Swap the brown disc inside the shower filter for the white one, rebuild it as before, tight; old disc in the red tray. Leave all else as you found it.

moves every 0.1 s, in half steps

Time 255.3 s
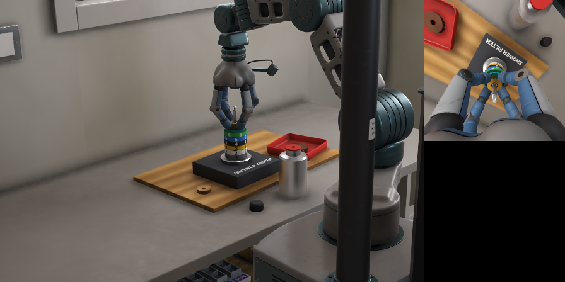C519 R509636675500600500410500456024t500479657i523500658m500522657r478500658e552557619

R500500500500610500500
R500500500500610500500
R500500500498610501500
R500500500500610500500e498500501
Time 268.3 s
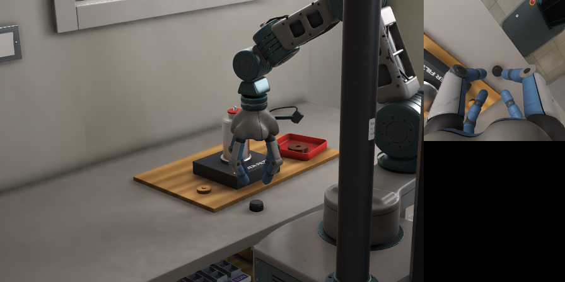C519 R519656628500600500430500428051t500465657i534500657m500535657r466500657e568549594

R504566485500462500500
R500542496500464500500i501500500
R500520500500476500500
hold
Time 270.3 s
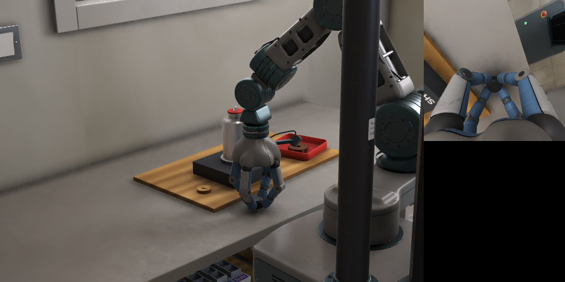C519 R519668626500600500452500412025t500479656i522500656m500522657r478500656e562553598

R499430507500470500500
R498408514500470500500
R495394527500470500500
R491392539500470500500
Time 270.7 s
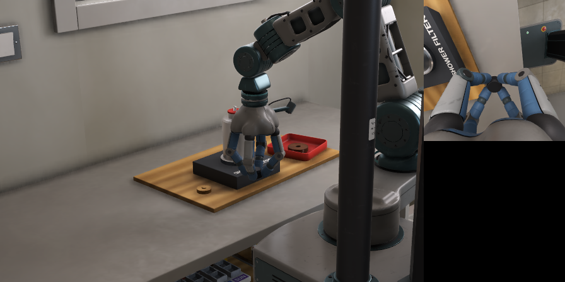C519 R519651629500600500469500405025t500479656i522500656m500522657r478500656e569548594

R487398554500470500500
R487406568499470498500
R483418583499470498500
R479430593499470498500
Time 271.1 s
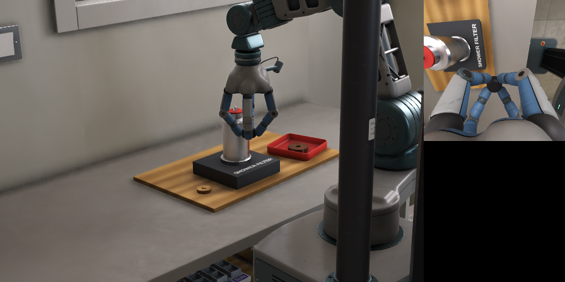C519 R516630645500600500493500400025t500479656i522500656m500522657r478500656e569547597

R478442600500470500500
R477454605500470500500e455530565
R477468605500470500500e451536571
R479480600502470499500e448540570
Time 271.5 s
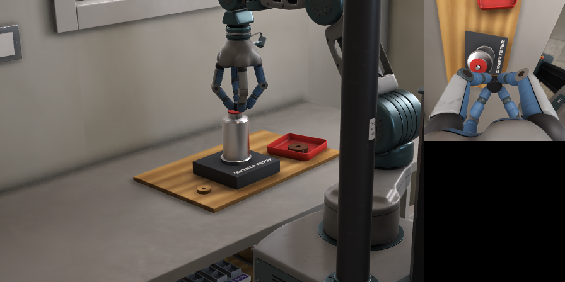C519 R512621664500600499512499401025t500479656i522500656m500522657r478500656e559553610

R482490576502470499500e460532551
R489498549502472499500
R496502524501482502500
hold
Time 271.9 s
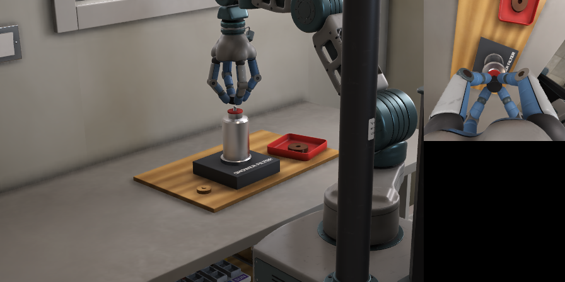C519 R509620675500600499531499405025t500479656i522500656m500522657r478500656e553558619

hold
hold
hold
R500506500502498499500
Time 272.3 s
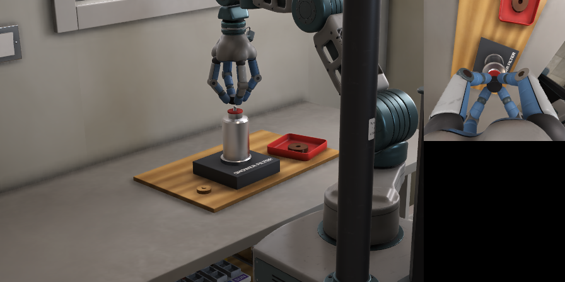C519 R509620675500600500531500405025t500479656i522500656m500522657r478500656e554558619

R500514500
R500516500500496500500
R500516500500502500500
R500510500500542500500
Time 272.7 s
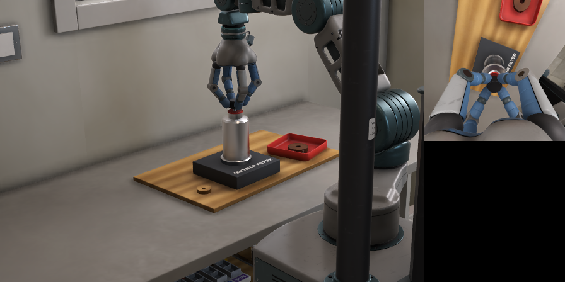C519 R509623675500600500529500404024t500479656i522500656m500522657r478500656e554558618

R500506500500588500500
R500504500500610500500
R500504500500614500500
R500502500500616500500
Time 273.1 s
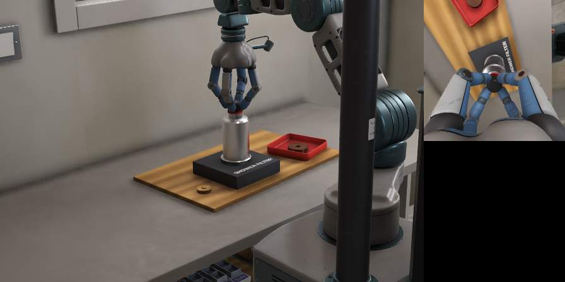C519 R509624675500600500463500407025t500479656i522500656m500522657r478500656e553557618

R500500500500616500500
R500500500500614500500
R500500500500614500500
R500500500500616500500
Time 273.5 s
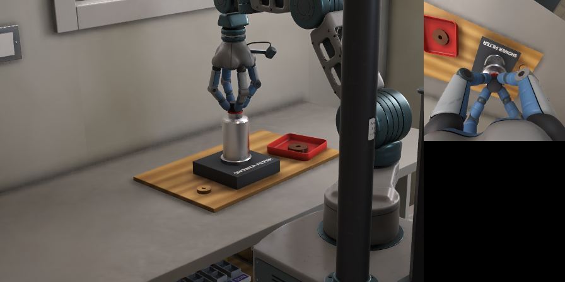C519 R509624675500600500403500475025t500479656i522500656m500522657r478500656e553556617

R500500500500616500500
R500500500500614500500
R501500502500614500500
R501500502498616501500
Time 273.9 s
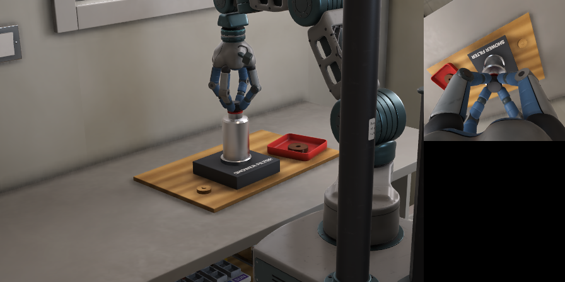C519 R509624675500600501416500554025t500479656i522500656m500522657r478500656e552554617

R501500502498616501500e499500503
R501500502500614500500
R500500500500614500500
R501500502500616500500
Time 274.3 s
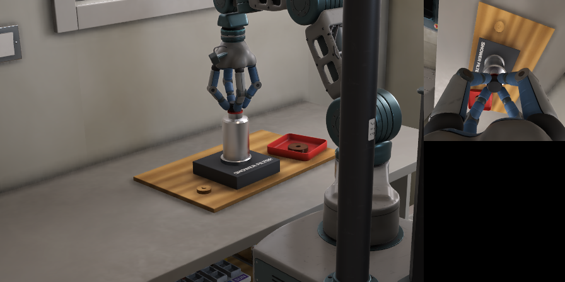C519 R509624675500600500483500599024t500479656i522500656m500522657r478500656e551553616

R501502502500616500500i482499491m500480489r519499490
R501500502500616500500e500498500
R503500501500614500500
R503500501500614500500
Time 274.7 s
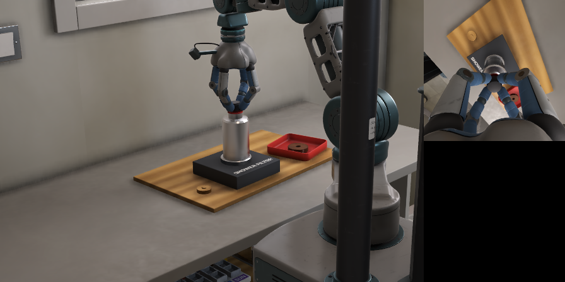C519 R509624675500600500561500579024t500478656i522500656m500522656r478500656e550553616

R500500500500616500500
R502500499500616500500
R502500499500616500500
R502500499500616500500
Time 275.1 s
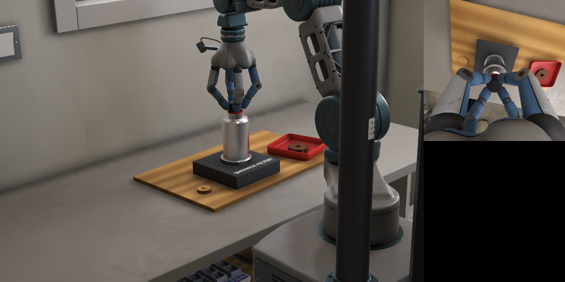C519 R509625675500600500600500507024t500478656i522500656m500522656r478500656e548551615

R502500499500608500500e498498496
R502500499500568500500
R502500499500526500500
Ri482499491r519499490
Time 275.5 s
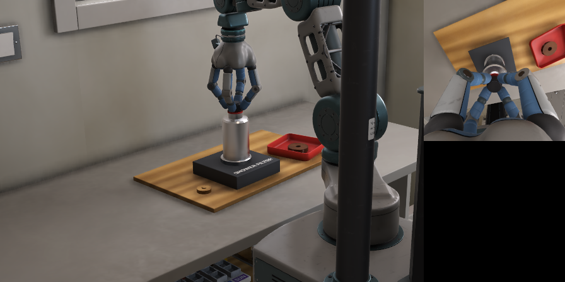C519 R509625675500600500594500467024t500478656i522500656m500522656r478500656e548551615

Ri482499490r519499489
Ri482499490r519499489
R502500499500508500500t500506498i491499496m500490496r510499496
R502500499500520500500t500499500i500500501m500500501r500500501
R502500499500498500500t500498500i502500500m500502500r498500500
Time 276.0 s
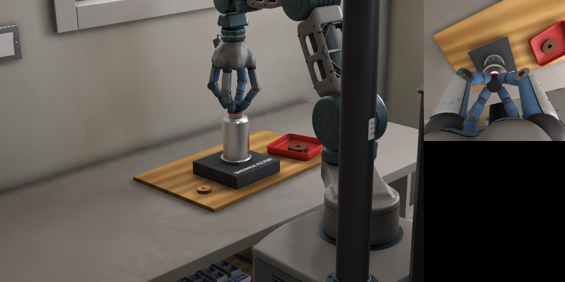C519 R509624675500600500592500460026t500477656i522500656m500523657r477500657e548551615

R502502499500446500500t500496500i504500500m500504500r496500500
R500502500500404500500t500493500i508500500m500508500r493500500
R500500500500390500500t500492500m500508500r493500500
R498498501500388500500t500495501i506500501
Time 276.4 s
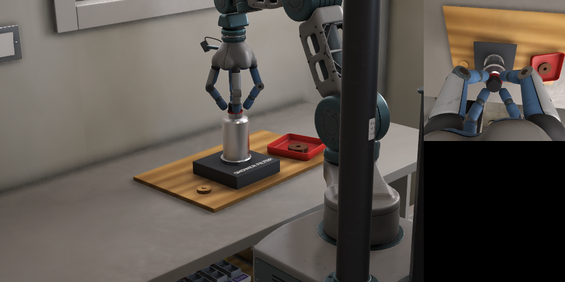C519 R509625675500600500599500514041t500470657i529500657m500529657r471500657e548551615

R500498500500388500500r497500501
R500498500500388500500e511508506
R500500500500388500500
R500500500500388500500
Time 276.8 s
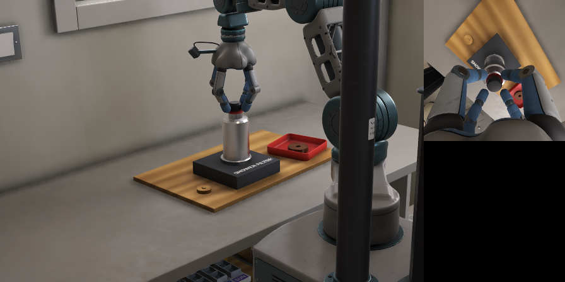C519 R509624675500600500558500582045t500468657i532500657m500532657r468500658e550553616

R500500500500388500500
R500500500500388500500
R500500500500390500500
R500500500500390500500m500501501
